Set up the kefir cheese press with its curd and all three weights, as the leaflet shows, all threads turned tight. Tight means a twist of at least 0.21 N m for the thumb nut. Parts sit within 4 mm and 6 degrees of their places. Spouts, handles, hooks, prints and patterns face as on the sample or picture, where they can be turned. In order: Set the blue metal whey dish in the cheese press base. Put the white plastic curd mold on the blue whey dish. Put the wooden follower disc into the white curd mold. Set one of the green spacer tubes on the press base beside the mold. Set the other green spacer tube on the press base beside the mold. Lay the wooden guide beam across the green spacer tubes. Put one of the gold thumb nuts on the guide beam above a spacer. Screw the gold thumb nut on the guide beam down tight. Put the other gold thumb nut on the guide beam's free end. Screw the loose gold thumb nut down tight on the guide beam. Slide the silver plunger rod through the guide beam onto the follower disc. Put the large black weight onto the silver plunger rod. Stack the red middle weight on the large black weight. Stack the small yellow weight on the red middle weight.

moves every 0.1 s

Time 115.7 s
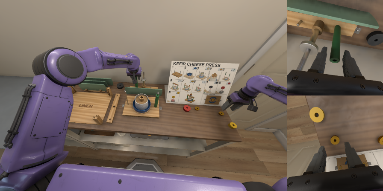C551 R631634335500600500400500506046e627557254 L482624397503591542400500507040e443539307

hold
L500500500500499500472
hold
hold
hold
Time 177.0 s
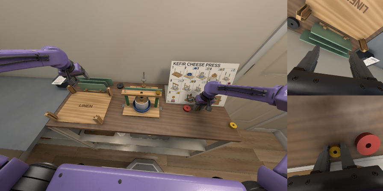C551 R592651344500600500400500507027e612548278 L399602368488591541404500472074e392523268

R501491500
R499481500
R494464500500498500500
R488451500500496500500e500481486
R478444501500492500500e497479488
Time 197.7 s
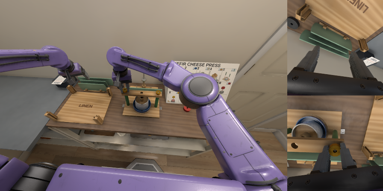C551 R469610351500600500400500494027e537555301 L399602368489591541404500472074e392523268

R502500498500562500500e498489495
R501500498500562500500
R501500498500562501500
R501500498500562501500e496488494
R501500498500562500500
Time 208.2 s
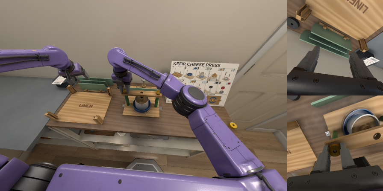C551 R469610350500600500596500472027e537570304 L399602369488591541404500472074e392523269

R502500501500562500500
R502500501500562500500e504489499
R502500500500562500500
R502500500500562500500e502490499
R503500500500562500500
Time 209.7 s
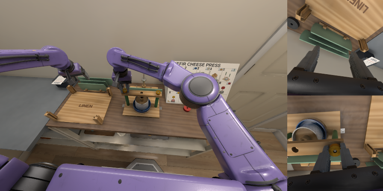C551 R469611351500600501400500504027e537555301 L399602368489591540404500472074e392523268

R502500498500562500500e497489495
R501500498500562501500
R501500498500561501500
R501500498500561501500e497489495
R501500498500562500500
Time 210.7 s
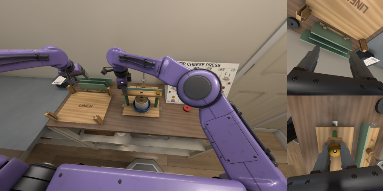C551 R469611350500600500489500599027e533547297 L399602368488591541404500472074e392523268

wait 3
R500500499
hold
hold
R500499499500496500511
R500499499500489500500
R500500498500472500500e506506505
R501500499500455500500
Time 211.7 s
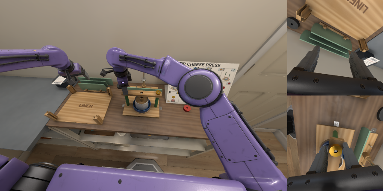C551 R469611350500600500467500595038e534547297 L399602369488591541404500472074e392523269

R501500500500444500500
R501500501500440500500e506510506
R500500500500439500500
R500500500500438500500e505512506
R500500500500439500500
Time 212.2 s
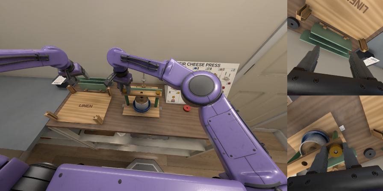C551 R469610350500600500404500529038e536552300 L399602369488591541404500472074e392523268

R500500500500439500500e504514506
R500500500500439500500
R500500500500438499500
R501500500501438499500e503512504
R500500499500439500500
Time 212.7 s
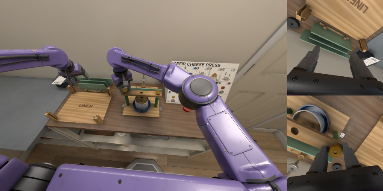C551 R469610350500600500422500438038e538557302 L399602368488591541404500472074e392523268

R500500499500439500500
R500500500500439500500e502513503
R500500500500439500500
R500501500500439500500e500515503
R500500500500439500500
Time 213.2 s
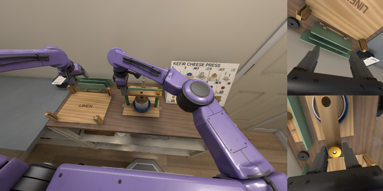C551 R469611350500600500496500400038e538563304 L399602369488591541404500472074e392523268

R500500500501438500500
R500500500501438500500e499512502
R501500500500439499500
R500500499500439499500e498514500
R500500500500439500500
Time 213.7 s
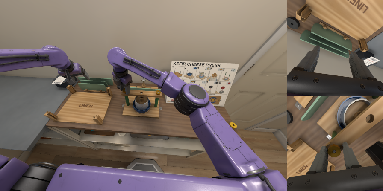C551 R469611350500600500585500448038e538568304 L399602369488591541404500472074e392523268

R500500500500438500500e498513500
R500500500500439500500
R500500499500439500500e498513499
R500500500500443500480
R500500500500464500500
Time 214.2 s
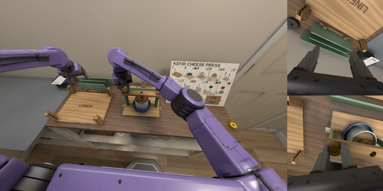C551 R469611350500600500593500537028e537574304 L399602368488591541404500472074e392523268

R501500500501491500500
R501500500501522500500
R501500500500544500500e501494501
R501500500500557500500
R501500500500562500500
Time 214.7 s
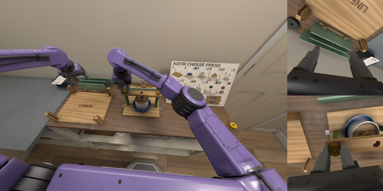C551 R469611350500600500600500491027e538572304 L399602369488591541404500472074e392523269

R501500500500563500500e502489500
R502500500500563500500
R502500500500563500500
R502500500500562500500e502489499
R503500500500562500500
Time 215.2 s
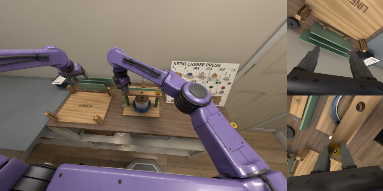C551 R469611350500600500550500413027e538566304 L399602368489591541404500472074e393523268

R503500499500563500500e503490499
R503500499500563500500
R503500499500563500500e502489498
R503500499500563500500
R503500498500563500500
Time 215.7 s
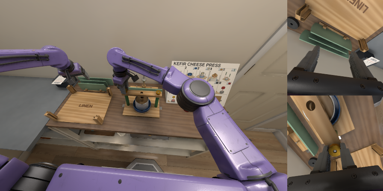C551 R469611350500600500457500410027e538561303 L399602368489591541404500472074e393523268

R503500498500562500500e500488498
R503500498500562500500
R503500497500562500500
R503500497500563500500e499488497
R502500497500563500500
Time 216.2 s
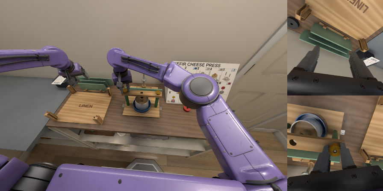C551 R469611351500600501401500484027e538556301 L399602368489591540404500472074e393523268

R502500497500563500500
R502500497500563500500e497489495
R501499500500489500500
hold
hold
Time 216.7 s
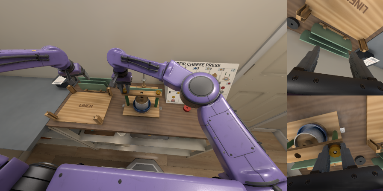C551 R469611350500600500400500505028e537554301 L399602368488591541404500472074e392523268

hold
hold
R501499500501503500500
R501499500500505500500
R501499500500506500500
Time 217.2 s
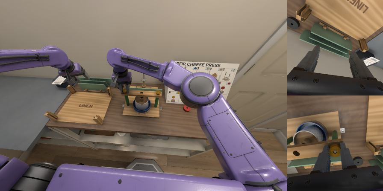C551 R469611350500600500400500504027e537554301 L399602368488591541404500472074e392523268

R501499500500507500500
hold
hold
hold
R501499500500502500518
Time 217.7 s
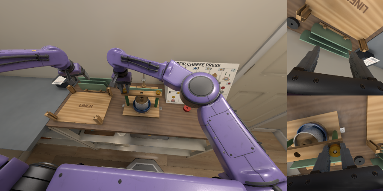C551 R469611350500600501400500508029e537554301 L399602368488591541404500472074e392523268

hold
hold
hold
R500499500 L501500500
R500492500 L508500501500503500500
R503484499 L519499503501506500497
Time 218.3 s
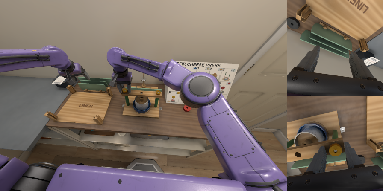C551 R469610351500600501400500509045e537553301 L399602369489591541404500473074e392523269

R520479498502500500503 L537499507501512500500
R540479496503500500504e547477504 L551499509501517500500
R558485496504500500500e565477503 L562499511502521500500e507503516
R566491495504500499500e569481499 L567498512502522500495e508504518
R568496495504500499500e568485493 L568498512502522500500e510505521
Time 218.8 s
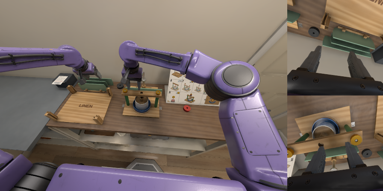C551 R486602349500600506400499509049e556545301 L421602373499590544400500498066e395523274

R567499494504500499504e566490489 L566498511502523500500e512506522
R567501494504500499500e564494485 L565499511502523499500e513507523
R567501494504500499500e562498481 L566499511502523499495e515508525
R568502494504500499500e560501478 L567498511502522499500e516510527
R568502494504500499505e557505475 L568499511502522499500
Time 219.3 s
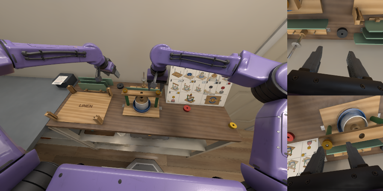C551 R513602348501599512400499509053e586542294 L448601378514589544404500530061e403526286

R568502494504500499500e555508471 L567500511502522498500
R567503494504500499500e552511468 L567501511502523498496
R567505495504500499500e549515466 L565502512502522498500
R567508495504500499503e545518465 L562504512502520498500
R566513495504500499500e542523464 L548507510502515498500
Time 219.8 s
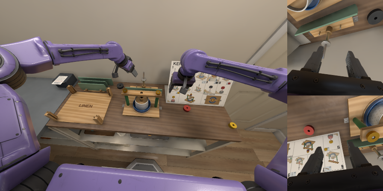C551 R546604345501598520400499509061e610547280 L481602384531587538422500562057e413534299

R564520494504500499500e538526463 L531509508502509499500
R558530494503500499500e533529465 L514506505501505499500
R551539495503500499500e526530470
R538548496e518529479 L500500501
R526553498502500499503
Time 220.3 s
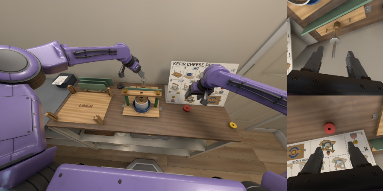C551 R571618344502597525400499509061e624560265 L489605386535586536428500569057e417538303

R513547499
R505534500
R501518499
hold
hold
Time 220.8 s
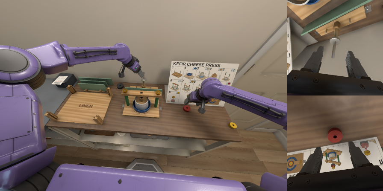C551 R575632343502596526400500509064e625565264 L489605386535586536428500569057e417538303

hold
hold
hold
hold
L502505502
L504511504
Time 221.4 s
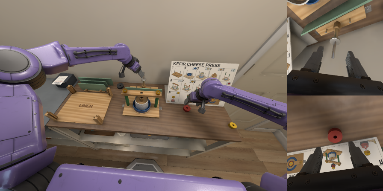C551 R575632343502596526400500509064e625565264 L489606386535586536428500569057e418538304

L508521508
L510527512
L512531513
L513531514
L513530512
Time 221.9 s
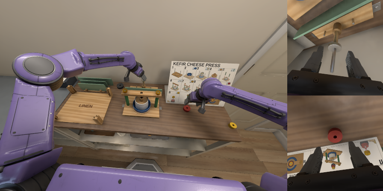C551 R575632343502596526400500509064e625565264 L494618392535587536428501569057e424545309

L512528511
L508522509
L506515507
L503508504
hold
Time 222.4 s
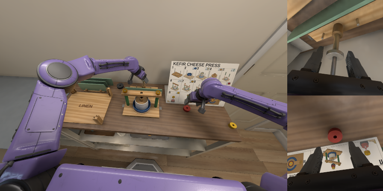C551 R575632343502596526400500509064e625565264 L498626395535587536428501569057e430551312

hold
hold
L499499499500499500474
hold
hold
L500500500
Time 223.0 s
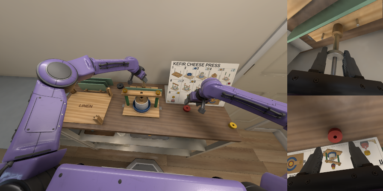C551 R575632343502596526400500509064e625565264 L497626395535586536427500569039e430551312

L500496500
L500488500
L500475498500499500490
L499461494500498500500
L499452484500494500500e493467484
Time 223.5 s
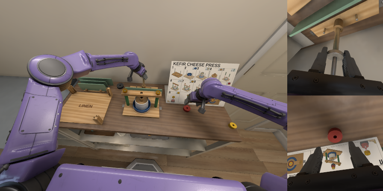C551 R575632343502597526400500509064e625565264 L497616393534586537426500567039e429547310

L498451471500488500500e494454475
L497455461500483501500e498447467
L497458455500480501500e503444460
L496461452499479501500
R500500500 L495463452499478500500
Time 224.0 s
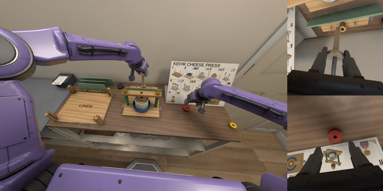C551 R575632343502597526400500509064e625565264 L496599378524586544412500548038e429524295

L495465452499478500500
L495466452500478500500
L495469454500479501500
L496473457499481500500e510478456
L496482465499485500500e503487470
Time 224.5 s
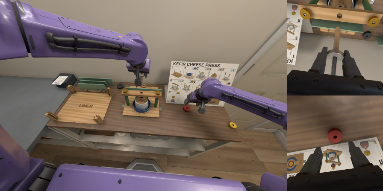C551 R575632343502596526400500509064e625565265 L494583356508586550401500514038e435508273

L497491475499489500500e499494483
L498499486e498498493
L499503494500497500500e497501501
L500504498500499500500e497501504
Le498501504
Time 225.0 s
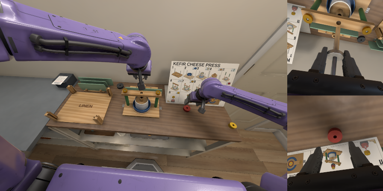C551 R575632343502596526400500509064e625565264 L494582350504587550400500506038e434507268

hold
hold
hold
L500505499499500500500
L500510499e497504508
L500514499499500499500e496505511
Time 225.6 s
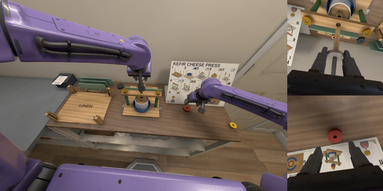C551 R575632343502596526400500509064e625565264 L494585350503587549400500506038e433507270

L500515500e496505510
L500516500e500503508
L500518500e504503506
L500525499e509502507
L500533499e514503508
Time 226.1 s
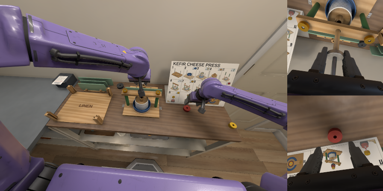C551 R575632343502596526400500509064e625565264 L494592350504587549400501506038e434509274

L500537499e516504509
L500534500
L500527499
L500517500
L500509499
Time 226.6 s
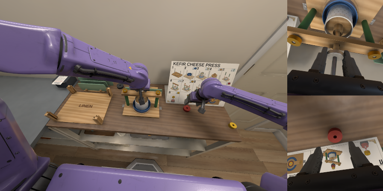C551 R575632343502596526400500509064e625565264 L494607350504587549400501506038e440510277

hold
hold
hold
hold
L500500500500500500500
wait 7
L500500500500500500518
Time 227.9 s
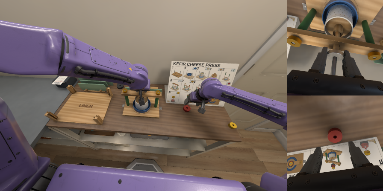C551 R575632343502596526400500509064e625565264 L494607350504587549400501506038e441510277

hold
hold
hold
L500498499
L499493496499500500500
L499485491
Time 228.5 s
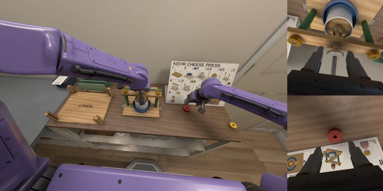C551 R575632343502596526400500509064e625565264 L494605349504587549400501506056e440510276

L498471483
L497458476e471491480
L496449472e458496484
L492448476500499500503e450503493
L479459493499498501500e450511505
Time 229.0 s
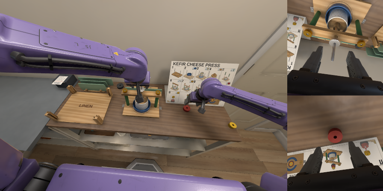C551 R575632343502596526400500509064e625565265 L492588340504587549400501506059e426508270

L468476514498497501500e453519517
L463498532498496501500e460526529
L463515542498496500504e472527531
L466526546498496500500e483524529
L468530546499496500500e491521526
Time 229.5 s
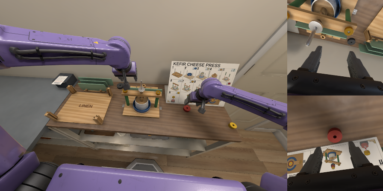C551 R575632343502596526400500509064e626565264 L476588354501589546400501501063e410518280

L470532545499496501500e495521525
L471533545499497501504
L471533546499497500500
L471533546500497500500
L471534545500497500500e500525524
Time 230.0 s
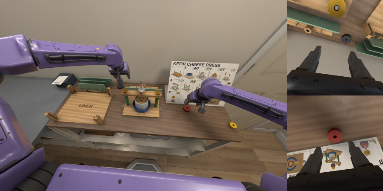C551 R575632343502596526400500509064e625565264 L463603375498590544400500495067e409527291

L472535544500497500504e501528525
L473537544499497500500e503530525
L474539542499497500500e505531524
L475542540500497500500e507533524
L478545537500498500500
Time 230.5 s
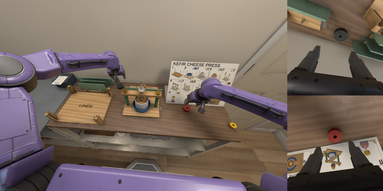C551 R575632343502596526400500509064e625565264 L451619392496591542400500491071e410541302

L482548531500498500500
L487548523500499500503
L492540514501499500500
L497528506
L500514502
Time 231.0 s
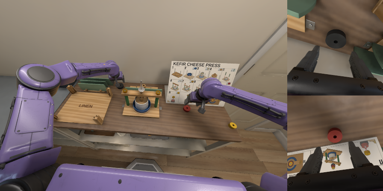C551 R575632343502596526400500509064e625565264 L445639401495591542401500489074e414554309

hold
hold
hold
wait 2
L501505500
L501511500e500509503
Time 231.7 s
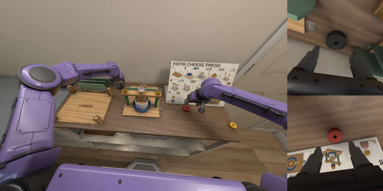C551 R575632343502596526400500509064e625565264 L445640402495591542401500489074e415554310

L500520500
L499525501
L499523501
L500516500
L500508500
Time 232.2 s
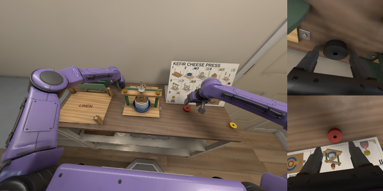C551 R575632343502596526400500509064e625565264 L445649402495591542401500489074e416560312

hold
L500500500
hold
L500500500500500500474
hold
hold
